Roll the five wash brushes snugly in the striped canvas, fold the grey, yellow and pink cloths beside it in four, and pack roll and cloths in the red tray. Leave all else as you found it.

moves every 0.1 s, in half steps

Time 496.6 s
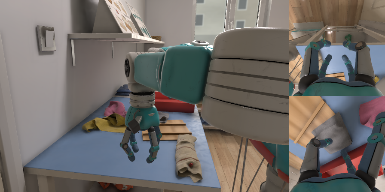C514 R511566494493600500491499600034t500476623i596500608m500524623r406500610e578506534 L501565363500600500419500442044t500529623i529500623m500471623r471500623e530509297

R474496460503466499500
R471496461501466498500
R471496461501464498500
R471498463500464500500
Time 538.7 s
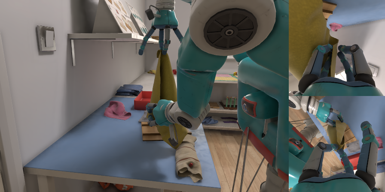C514 R518506418500600500482500598000t500495619i575500622m500508621r424500622e567459471 L510556415458531585446567449010t500513622i511500621m500489621r489500621e530488319

Lt500502501i503500501m500497501r497500501
Lt500496498i494500497m500507497r506500497
Lt500501502i502500503m500498502r498500502
L502496501t500495498i493500497m500508496r508500496
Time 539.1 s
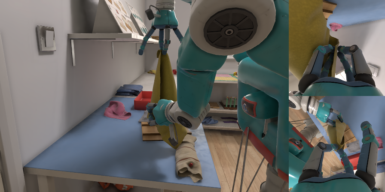C514 R518506418500600500482500598000t500495619i575500622m500508621r424500622e567459471 L510556415458531585446567449007t500511621i509500621m500490621r490500621e530488319

Lt500488493i482500489m500519488r519500488
Lt500481487i474500480m500527479r527500480
Lt500483489
L504496502
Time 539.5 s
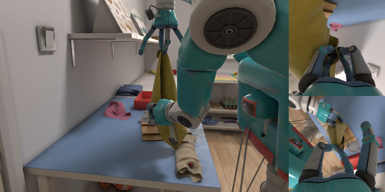C514 R518506418500600500482500598000t500495619i575500622m500508621r424500622e567459471 L510556415458531585446567449002t500508620i506500620m500492621r492500621e530488319

Li478500483m500525481
hold
hold
Li477500482
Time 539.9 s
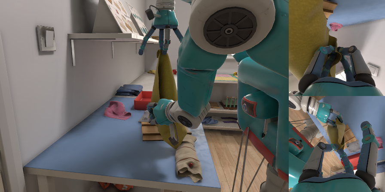C514 R518506418500600500482500598000t500495619i575500622m500508621r424500622e567459471 L510556415458531585446567449001t500507620i506500620m500493620r492500621e530488319

hold
hold
hold
hold
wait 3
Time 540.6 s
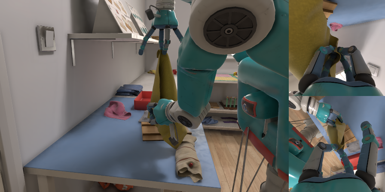C514 R518506418500600500482500598000t500495619i575500622m500508621r424500622e567459471 L510556415458531585446567449001t500507620i506500620m500493620r492500621e530488319

hold
hold
hold
hold
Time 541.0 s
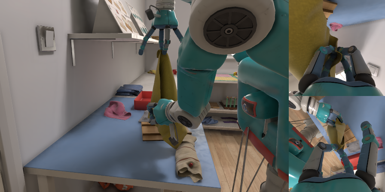C514 R518506418500600500482500598000t500495619i575500622m500508621r424500622e567459471 L510556415458531585446567449001t500507620i506500620m500493620r492500621e530488319

R503496508 L499490487490504498500
R504496515 L498486475479508497500e527454484
R506496520499502502500 L498482471475510498500e534446482
R506498520 L498482471476512496500e533452484
